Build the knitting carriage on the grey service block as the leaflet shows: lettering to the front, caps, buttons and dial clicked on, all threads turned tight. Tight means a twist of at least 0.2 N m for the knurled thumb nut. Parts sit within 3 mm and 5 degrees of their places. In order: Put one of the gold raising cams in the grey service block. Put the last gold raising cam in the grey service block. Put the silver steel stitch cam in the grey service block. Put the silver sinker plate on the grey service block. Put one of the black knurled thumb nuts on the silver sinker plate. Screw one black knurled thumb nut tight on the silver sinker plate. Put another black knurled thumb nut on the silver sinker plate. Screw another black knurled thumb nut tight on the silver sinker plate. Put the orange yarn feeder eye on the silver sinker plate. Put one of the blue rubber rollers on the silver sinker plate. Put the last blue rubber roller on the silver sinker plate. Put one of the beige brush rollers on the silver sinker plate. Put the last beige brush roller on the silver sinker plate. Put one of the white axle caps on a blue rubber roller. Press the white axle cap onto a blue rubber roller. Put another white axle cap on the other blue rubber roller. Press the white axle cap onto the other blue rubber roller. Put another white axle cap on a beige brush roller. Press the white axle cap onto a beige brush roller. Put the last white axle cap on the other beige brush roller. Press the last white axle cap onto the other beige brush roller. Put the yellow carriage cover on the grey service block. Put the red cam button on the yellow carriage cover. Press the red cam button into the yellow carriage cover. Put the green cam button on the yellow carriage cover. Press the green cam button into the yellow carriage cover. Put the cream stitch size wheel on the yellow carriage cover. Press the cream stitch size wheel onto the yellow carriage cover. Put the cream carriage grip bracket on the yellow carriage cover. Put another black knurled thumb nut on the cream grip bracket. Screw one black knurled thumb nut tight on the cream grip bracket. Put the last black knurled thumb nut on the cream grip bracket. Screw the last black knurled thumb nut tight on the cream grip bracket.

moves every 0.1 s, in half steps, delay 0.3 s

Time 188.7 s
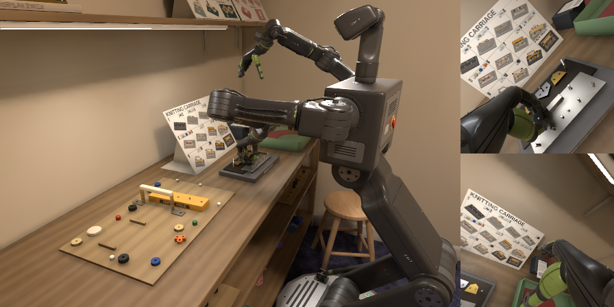C522 R520550608500600500418500558096t515488623i521606624m504606625r487607622l472604602e608533611 L516631554500600499575500434016t524468623i524438625m505437625r490457556l478458551e495554479

Lt492506501i500494500m501494500r500502506l500501503
Lt493503501i500497500m501497500r500501504l501502506
Lr500500503l500500503
Lt498500500m500501500r500500502l500500503
Ll500500502
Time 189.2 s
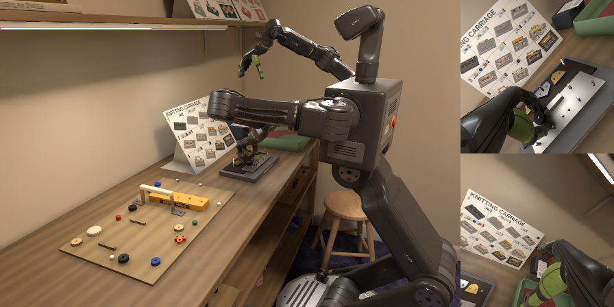C522 R520550608500600500418500558096t515488623i521606624m504606625r487607622l472604602e608533611 L516631554500600499575500434031t518476624i524430625m506430625r490459560l478459554e494554478

Lr500500502
Lr500500502
L499498498501494502500r500500502l501500501
L499496498501468502500r500500502
L502494499500438500500e516514546
Re497500499 L502496499500424500500r500501501l500501501
